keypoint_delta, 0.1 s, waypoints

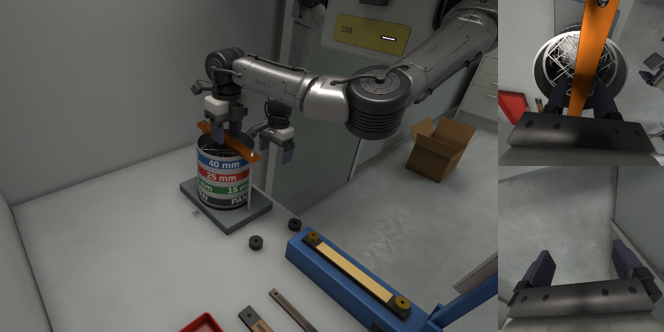R 116 526 857, 0 100 0, -66 0 75, 94. L -38 372 683, 0 100 0, 76 -1 65, 44. Base. Camera 593, 3 56 83, 100 -6 0

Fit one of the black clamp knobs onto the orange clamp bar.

R500499500 L501484498500500501501499500 B500500500
